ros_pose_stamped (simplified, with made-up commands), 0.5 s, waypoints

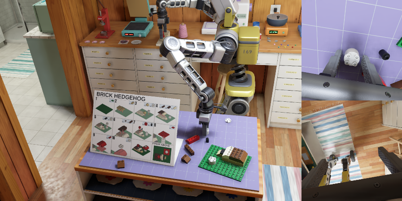R 488 -285 229, 0 0 -100, 0 -100 0, 110. L 114 480 28, 0 0 -100, 8 100 0, 44. Base. Camera 3 1707 1019, 25 -80 -55, -97 -25 -8
right_pose: {position: {x: 0.4881, y: -0.2852, z: 0.2291}, orientation: {x: -1.000, y: 0.000, z: 0.000, w: 0.000}}
right_gripper: {position: 0.1100}
left_pose: {position: {x: 0.1139, y: 0.4805, z: 0.0284}, orientation: {x: 0.040, y: 0.999, z: 0.001, w: 0.000}}
left_gripper: {position: 0.0441}
base: {forward: 0.0000, left: 0.0000, turn_left: 0.000}

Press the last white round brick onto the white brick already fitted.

right_pose: {position: {x: 0.4883, y: -0.2849, z: 0.2290}, orientation: {x: -1.000, y: 0.000, z: 0.000, w: 0.000}}
left_pose: {position: {x: 0.1135, y: 0.4809, z: 0.0313}, orientation: {x: 0.036, y: 0.999, z: 0.001, w: 0.000}}
left_gripper: {position: 0.0000}
base: {forward: -0.0004, left: 0.0000, turn_left: 0.000}
